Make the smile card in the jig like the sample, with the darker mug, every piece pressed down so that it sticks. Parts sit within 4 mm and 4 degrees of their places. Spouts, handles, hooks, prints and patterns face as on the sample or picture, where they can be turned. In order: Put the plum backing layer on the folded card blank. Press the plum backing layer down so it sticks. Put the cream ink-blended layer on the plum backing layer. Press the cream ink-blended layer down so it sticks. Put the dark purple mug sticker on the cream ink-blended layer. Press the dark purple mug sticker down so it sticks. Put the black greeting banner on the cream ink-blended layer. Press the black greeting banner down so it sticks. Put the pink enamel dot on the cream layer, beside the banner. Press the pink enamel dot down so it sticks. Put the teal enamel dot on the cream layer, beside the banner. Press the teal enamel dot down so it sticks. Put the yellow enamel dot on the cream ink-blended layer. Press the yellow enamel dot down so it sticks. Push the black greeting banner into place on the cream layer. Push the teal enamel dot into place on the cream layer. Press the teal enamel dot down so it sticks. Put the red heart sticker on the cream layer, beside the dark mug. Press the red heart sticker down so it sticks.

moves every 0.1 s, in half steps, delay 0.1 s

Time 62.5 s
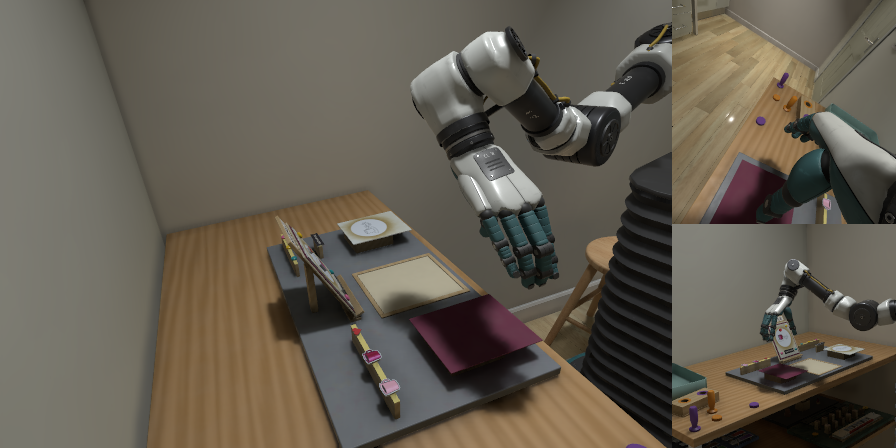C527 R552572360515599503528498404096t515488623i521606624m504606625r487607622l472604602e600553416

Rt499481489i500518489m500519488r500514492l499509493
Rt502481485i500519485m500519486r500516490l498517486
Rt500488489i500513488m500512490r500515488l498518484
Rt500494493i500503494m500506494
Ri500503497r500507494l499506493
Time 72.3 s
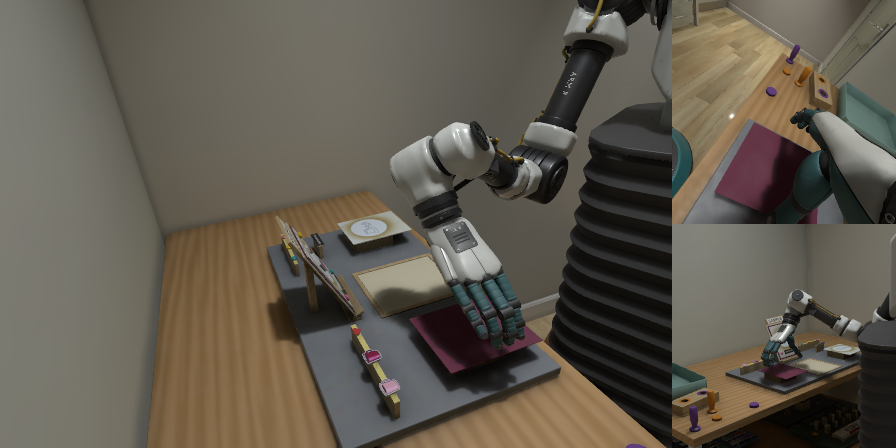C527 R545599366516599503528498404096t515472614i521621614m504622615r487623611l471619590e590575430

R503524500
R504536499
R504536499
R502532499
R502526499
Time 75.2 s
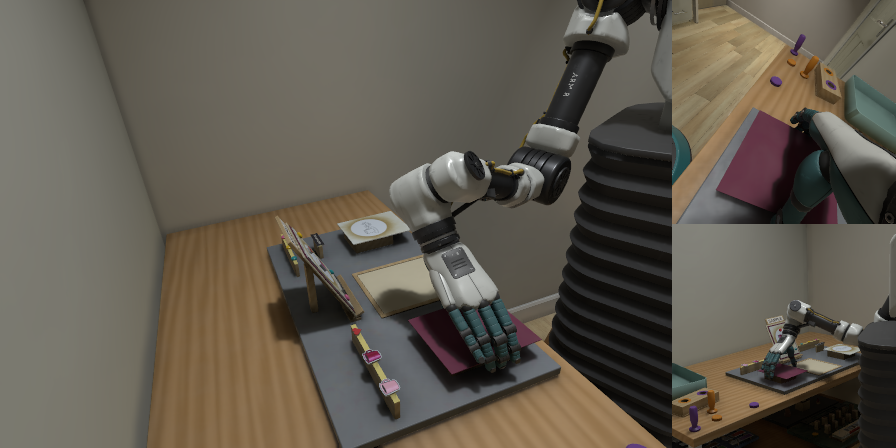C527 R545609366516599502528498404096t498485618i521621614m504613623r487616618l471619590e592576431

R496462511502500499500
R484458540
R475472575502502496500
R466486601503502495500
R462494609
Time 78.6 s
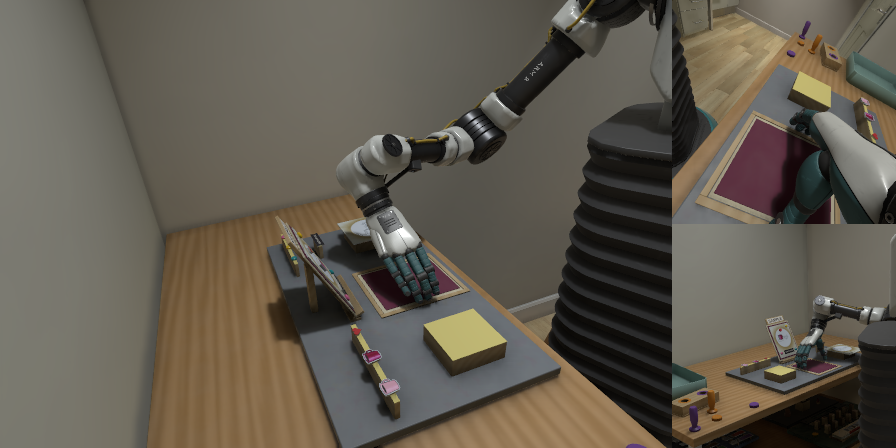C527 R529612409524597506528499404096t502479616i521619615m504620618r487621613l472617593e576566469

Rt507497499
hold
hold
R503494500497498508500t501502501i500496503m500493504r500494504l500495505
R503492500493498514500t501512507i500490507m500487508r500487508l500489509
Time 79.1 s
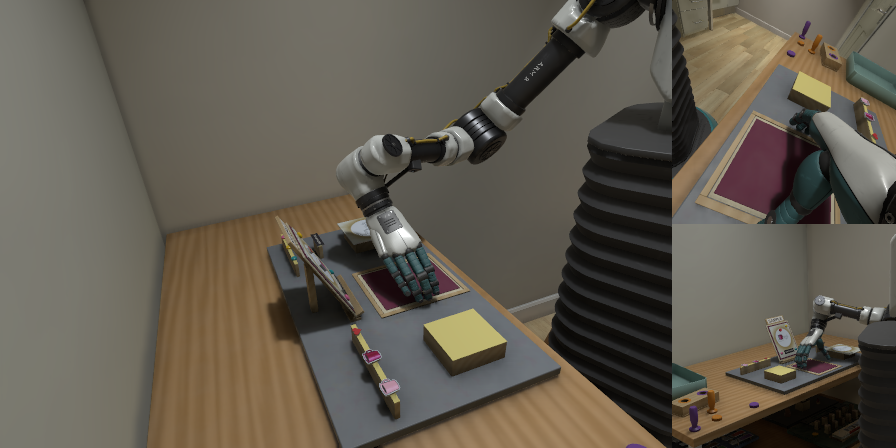C527 R529612409524597506528499404096t514474615i521619616m504620617r488620613l472616593e576566469

R497488500493496517500i500489507m500487507r500488507l500489508
R490488498495496515500i500488506m500488504r500487504l500490506
R490492498496496514500t500504502i500489504m500495501r500495501l500496503
R497496500496498511500t500505502i500496502m500495500r500495501l500499501
R501500502i500498501m500497500r500497500
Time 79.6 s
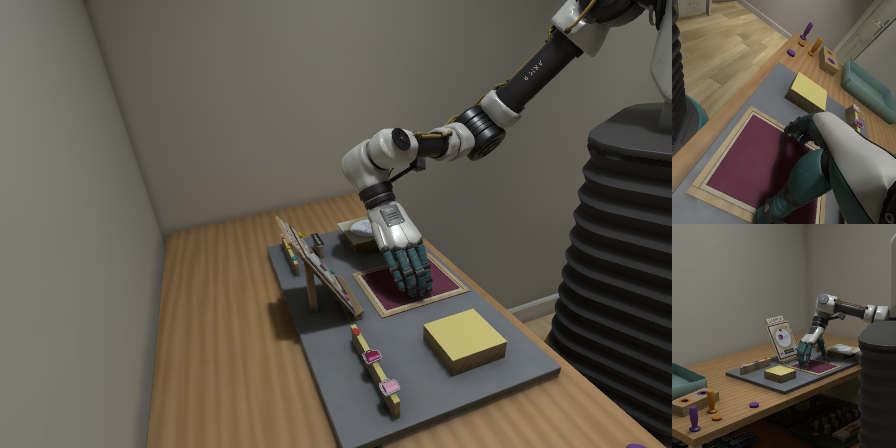C527 R527611409511599502531498405096t515487622i521602625m504604625r488604621l472603603e577565473

R501502502497500503500t500504501i500498500l501499501
R503508500498500501500l501497502
R503512500t500503501
R503512497
R502510499
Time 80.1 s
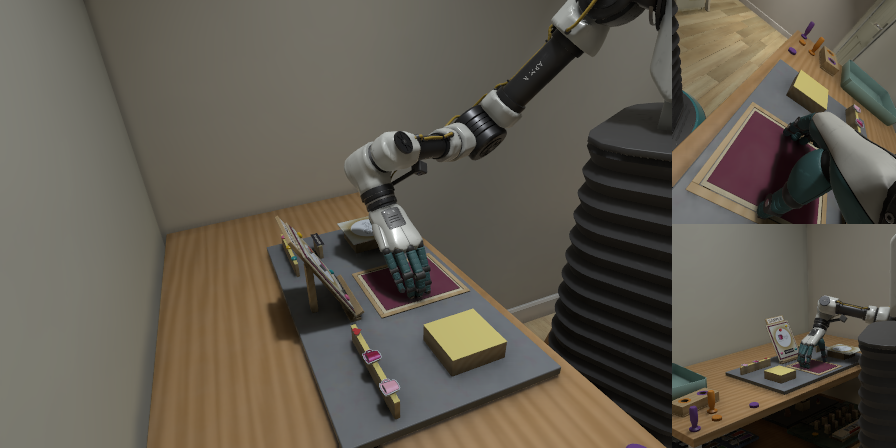C527 R527613409509600500531497405094t515491624i521600625m504601625r488601621l473599605e578565475

Rt500502500
Rt500503500m499500501
hold
hold
Rt500504501
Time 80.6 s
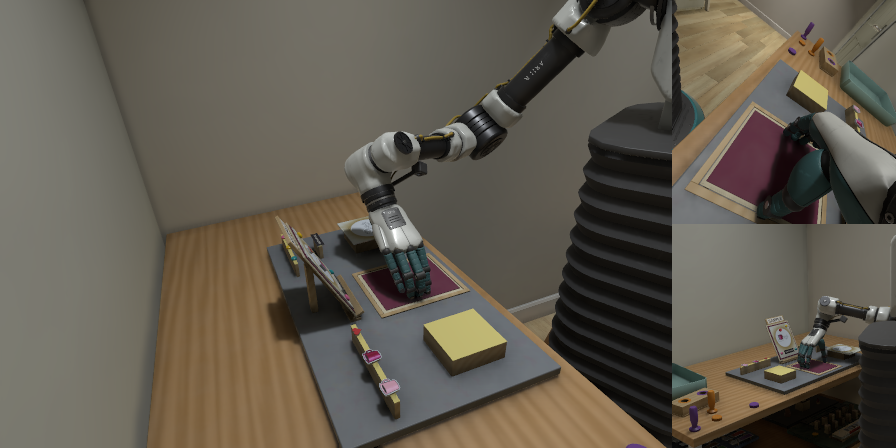C527 R527613409509600499531497405094t515491623i521600625m505601624r488601621l473599605e578565474

R502498499t499495499i500510497m499511499r500511498l500507496
R502480499t501484492i500517492m499519494r500515495l500513492
R500452506503502497500t501484491m499520493r500513495
R497424521503502497500t500489493m500509495r500508496
R491426550502502496500t499498499m500500499l499505496
R484452582502502496500
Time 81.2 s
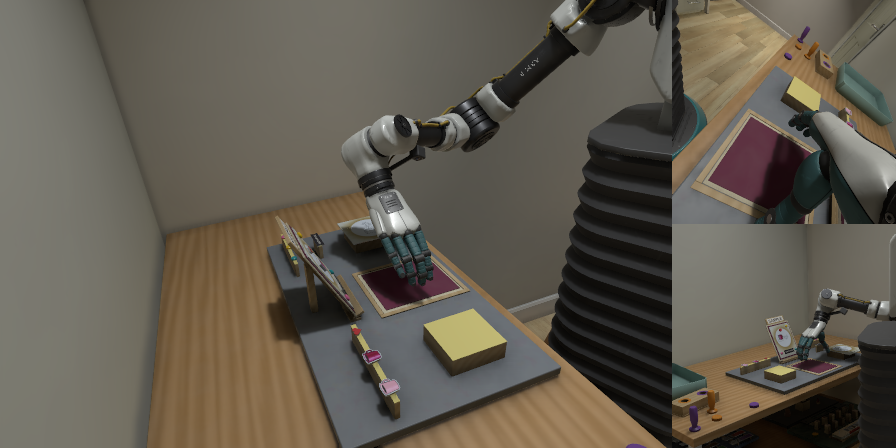C527 R526603411510599501530498405096t516475615i521617617m504620618r488617616l473611597e575562479

R478478603502502496500t501501501
R475492612502502496500t500501500
R476494607502502496500
R478496600502502496500t499500500
R482496587
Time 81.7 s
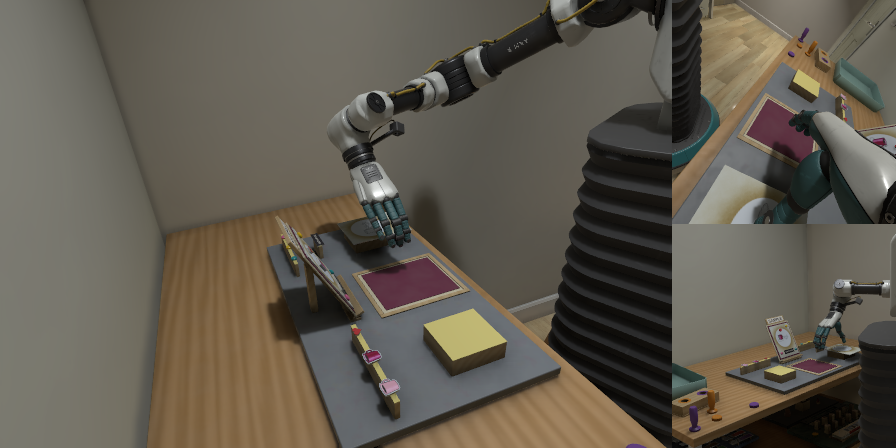C527 R520599436513599502529498404096t515477617i521617617m504618619r488618615l472613596e570540498

R485498574
R487498561503500497500
R492498549
R495496531
hold
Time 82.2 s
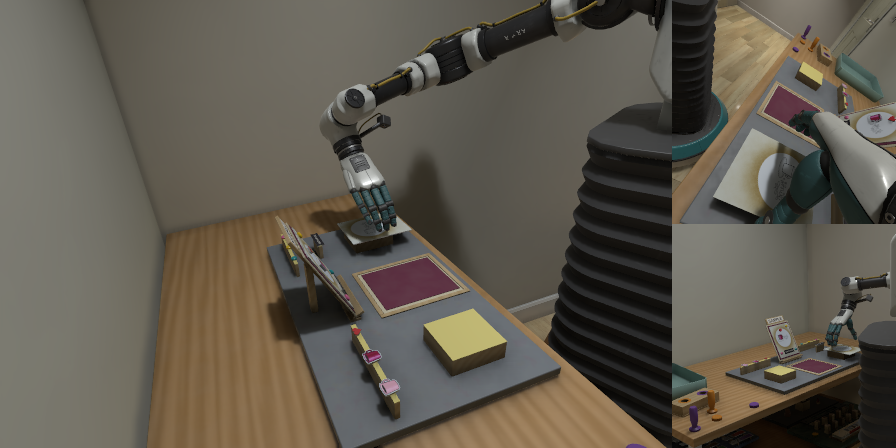C527 R516599453515599503528498404096t515477617i521617617m504618619r488618615l472613596e568528504

R503496503
R503496500500502500500
hold
hold
R503510497
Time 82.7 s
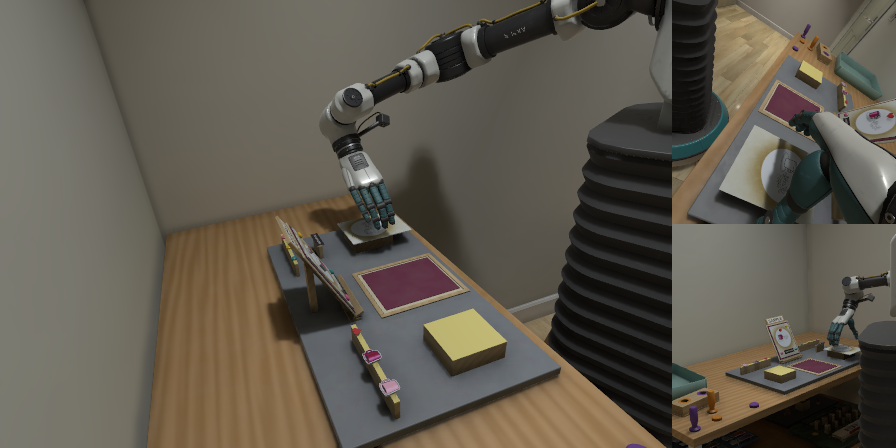C527 R516599454515599503527498404096t515477617i521617617m504618619r488618615l472613596e568527504

R503522497
R503532497
R504532499
R503530497
R504524499
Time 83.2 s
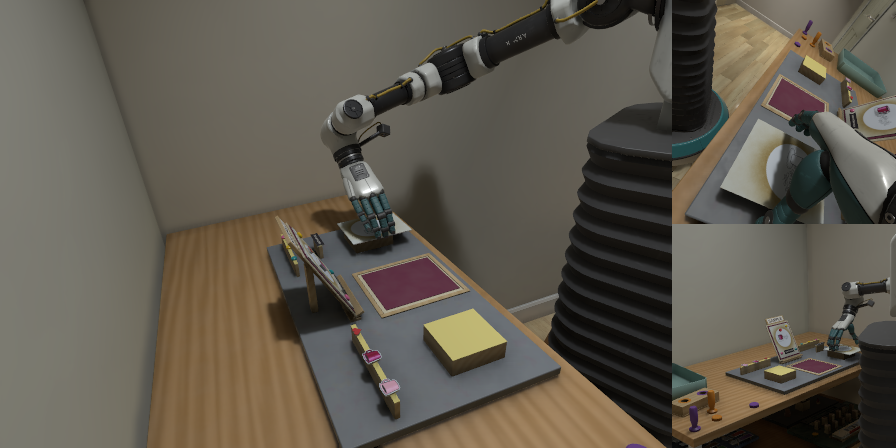C527 R516606454516599502527498404096t515477617i521617617m504618619r488618615l472613596e569533502

R503512497
hold
R502498499
hold
hold
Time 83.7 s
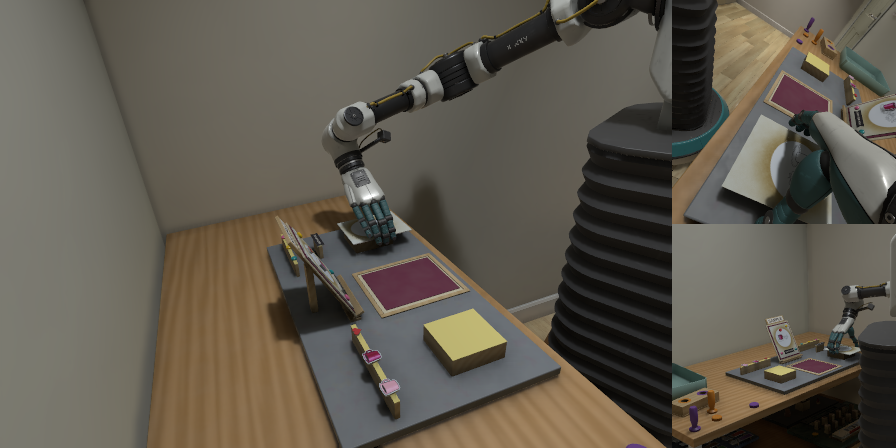C527 R516609454515599503527498404096t515477617i521617617m504618619r488618615l472613596e570537501

Rt492503501m500495502r499492503
Rt493510504
Rt494510504m500495502r500492503
Rt497508503m500495502r500494502
Rt499508502m500495502r500494502
Rt500507502m500495502r500494502
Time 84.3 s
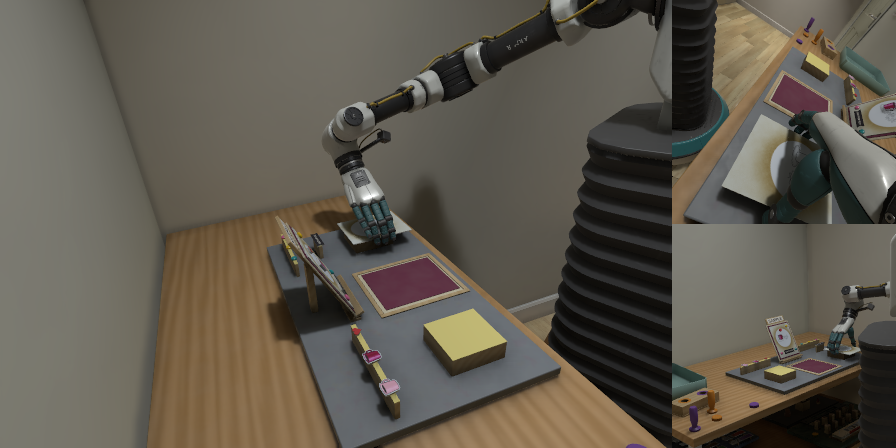C527 R516609454515599502527498404096t507487621i521617617m504612621r487609619l472613596e570537501

Rm500495502
Rt500507502m500495502
Rm501495502
Rt500507502m501494502
hold
Rm500495501
hold
R503486497
R505470493502500499500
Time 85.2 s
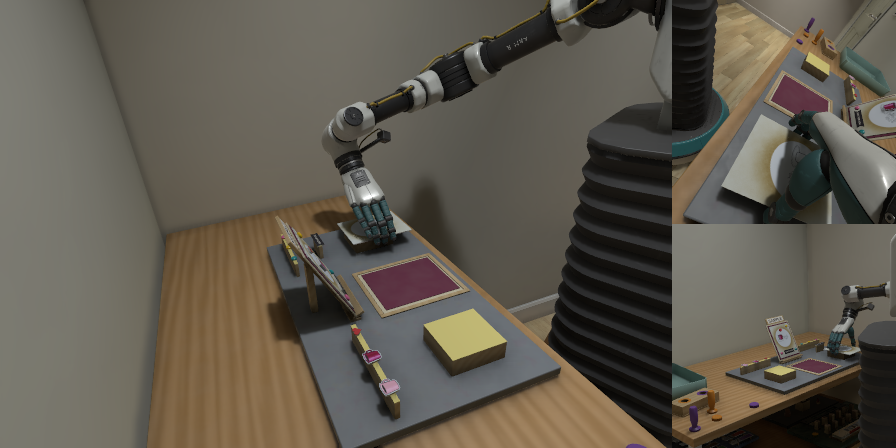C527 R516609453515599503528498404096t507488622i521617617m504606625r487608619l472613596e570537501

R509462471500500497500
R517468437502500496500
R525482407
R529490390502502496500
R531496386500502494500
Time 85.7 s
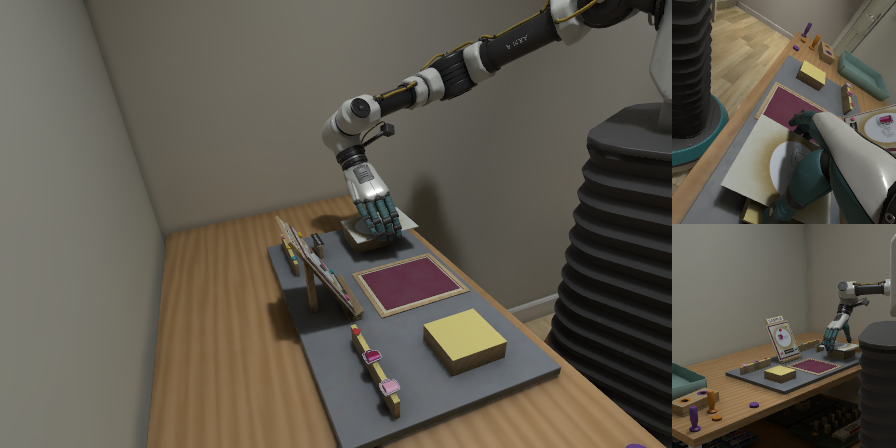C527 R519603444518598504528499404096t507488622i521617617m504606625r487608619l472613596e570538500

R531498386
R531498392500500497500
R529500399502500496500
R522510418
R516530442500500497500
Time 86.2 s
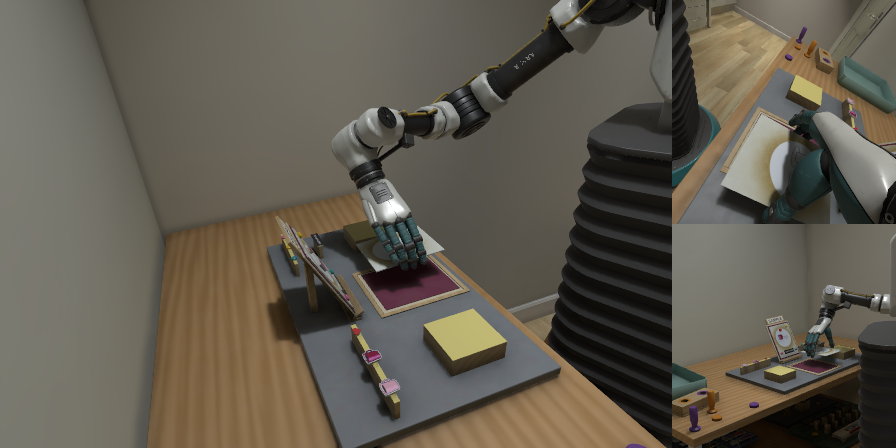C527 R526603417521598504527498404096t507488622i521617617m504606625r487608619l472613596e572557482

R509542468500502497500
R507542486
R503530497502500499500
hold
hold
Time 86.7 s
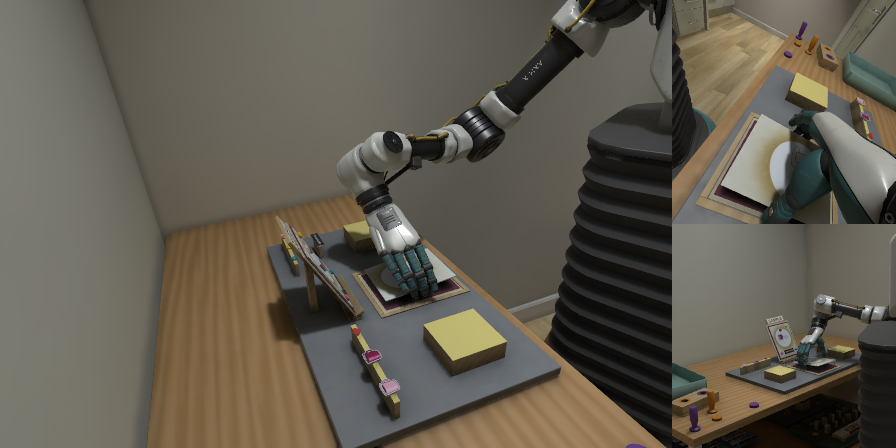C527 R529612409524597505526498403096t507488622i521617617m504606625r487608619l472613596e576565470

hold
Rt500499500m500508498r499508497l500501500
Rt500499500
Rt500501500m501508498r498508497
Rt500501500m500506499r499504499
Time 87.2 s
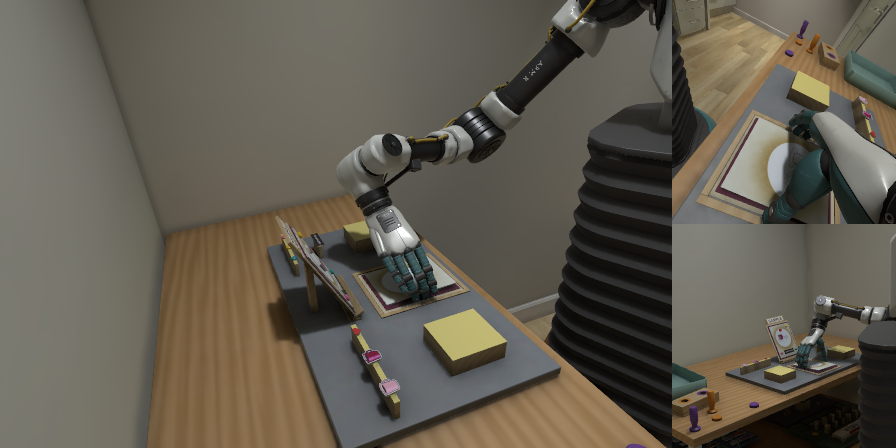C527 R529612409524597505526499404096t507487622i521617617m504613623r486615617l472614595e576565470

Rm500502500r500500501
Rm500501501
Rm500501501l500500501
hold
Rm500501500
hold
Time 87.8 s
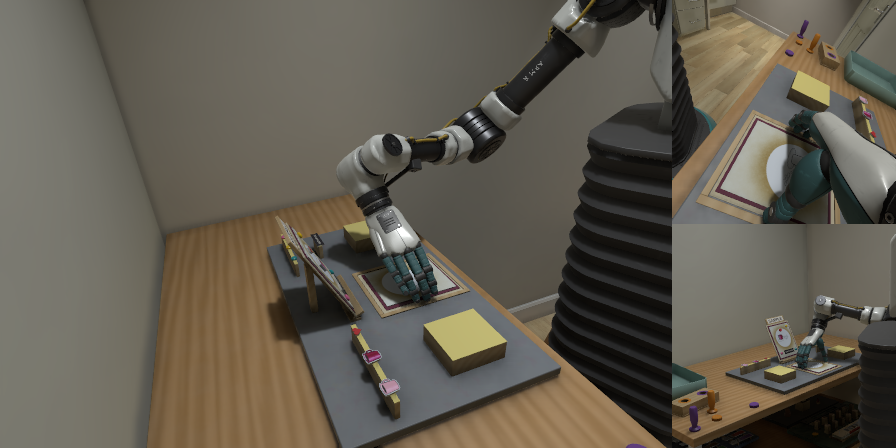C527 R529612409524597505526499404096t507488622i521617617m504618623r486615618l472613596e576566470

Rl500501499
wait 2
R503488500500500503500
R503482500498498504500
R503482500498498504500
hold
